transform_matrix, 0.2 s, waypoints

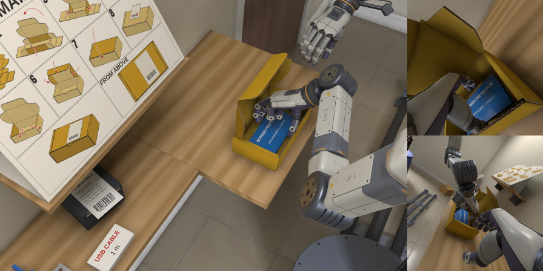R 395 -263 953, 7 37 -93, 18 91 37, 60, tips 15 9 124, 21 84 126, 4 85 126, -12 85 121, -27 87 110. L 418 -58 857, 6 32 -94, -100 0 -7, 79, tips 14 0 125, 23 -93 127, 6 -94 125, -10 -43 56, -22 -41 51. Base. Camera 176 699 1809, 32 -52 -79, -85 -53 0
right matrix: -0.981 0.180 0.067 0.395 0.193 0.910 0.367 -0.263 0.005 0.373 -0.928 0.953; gripper: 0.060; thumb: 0.015 0.009 0.124; index: 0.021 0.084 0.126; middle: 0.004 0.085 0.126; ring: -0.012 0.085 0.121; little: -0.027 0.087 0.110
left matrix: 0.021 -0.998 0.063 0.418 -0.946 0.001 0.323 -0.058 -0.323 -0.067 -0.944 0.857; gripper: 0.079; thumb: 0.014 0.000 0.125; index: 0.023 -0.093 0.127; middle: 0.006 -0.094 0.125; ring: -0.010 -0.043 0.056; little: -0.022 -0.041 0.051
base: 0.000 0.000 0.000

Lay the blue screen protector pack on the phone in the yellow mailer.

right matrix: -0.981 0.181 0.067 0.395 0.192 0.910 0.367 -0.263 0.006 0.373 -0.928 0.953; little: -0.027 0.086 0.109
left matrix: 0.031 -0.995 0.093 0.420 -0.947 0.001 0.322 -0.058 -0.321 -0.098 -0.942 0.886; gripper: 0.081; thumb: 0.014 0.002 0.125; index: 0.023 -0.093 0.126; middle: 0.006 -0.097 0.125; ring: -0.010 -0.042 0.058; little: -0.022 -0.040 0.052
